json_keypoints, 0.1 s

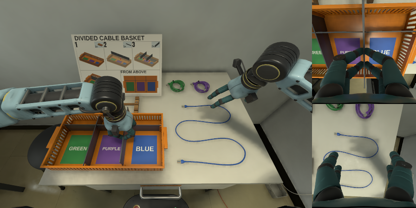R 466 -278 927, 33 -4 -94, 16 -98 9, 112, tips 19 -66 131, 19 66 131, -19 66 131, -19 -66 131. L 357 116 863, 7 2 -100, -3 -100 -2, 0, tips 19 6 130, 19 -6 130, -19 -5 130, -19 7 130. Base. Head 0 52. Camera 129 -1 1321, 62 0 -79, 0 -100 0
{"right": {"points": [426.6, -273.9, 1040.2, 455.4, -213.5, 920.8, 476.3, -342.9, 933.0], "thumb": [18.6, -66.0, 131.1], "index": [18.6, 65.8, 131.2], "middle": [-18.6, 65.8, 131.2], "ring": [-18.6, -65.8, 131.2]}, "left": {"points": [348.5, 113.5, 983.1, 356.5, 105.6, 863.2, 357.1, 125.6, 863.6], "thumb": [18.6, 6.2, 130.0], "index": [18.6, -6.1, 130.1], "middle": [-18.6, -5.3, 129.8], "ring": [-18.6, 7.1, 129.6]}, "base": [0.0, 0.0, 0.000], "head": [-0.001, 0.902]}

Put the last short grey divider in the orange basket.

{"right": {"points": [426.4, -273.5, 1040.3, 455.4, -213.3, 920.8, 476.2, -342.7, 933.2], "thumb": [18.6, -65.8, 131.2], "index": [18.6, 65.7, 131.2], "middle": [-18.6, 65.7, 131.2], "ring": [-18.6, -65.7, 131.2]}, "left": {"points": [345.6, 112.9, 981.6, 354.5, 105.1, 861.8, 355.1, 125.1, 862.2], "thumb": [18.5, -18.5, 114.6], "index": [18.6, 28.9, 103.1], "middle": [-18.6, 28.3, 104.2], "ring": [-18.6, -25.1, 106.0]}, "base": [-0.2, 0.2, 0.000], "head": [-0.002, 0.903]}
